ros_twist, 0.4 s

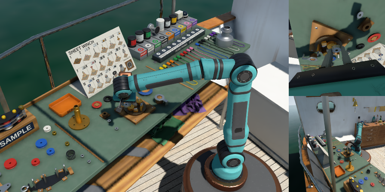R 471 441 99, 37 -28 -89, 61 79 0, 27. Base. Camera -586 1054 1168, 63 -44 -64, -57 -82 0

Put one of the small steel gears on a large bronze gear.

twist: {linear: {x: 0.012, y: -0.047, z: -0.023}, angular: {x: 0.00, y: 0.00, z: 0.02}}
gripper: {position: 0.000}
cmd_vel: {linear: {x: 0.000, y: 0.000}, angular: {z: 0.000}}
